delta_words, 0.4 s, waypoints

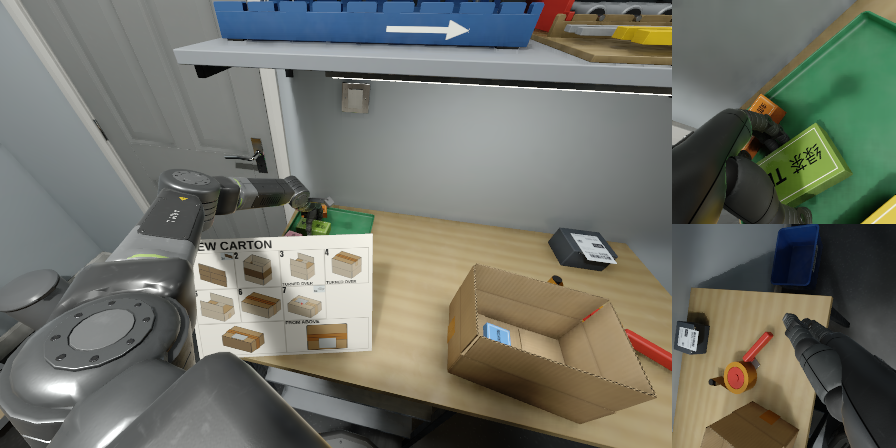R 715 339 -7, -41 38 83, 69 72 1, 30, tips 55 104 74, 27 144 97, 4 153 102, -18 145 97, -40 122 85. L -82 623 673, -2 100 -9, -28 -9 -95, 71, tips 15 -4 124, 24 -90 125, 6 -90 125, -10 -40 66, -22 -39 59. Base. Head 37 42. Camera 662, 0 68 74, 100 0 0

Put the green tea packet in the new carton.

R right 0 close 1t500500500i500500500r500499500l500499501 L down 12 near 1 tipaway 0 close 3t500497500i500503500m500503500l500500500 B500500500 E499500
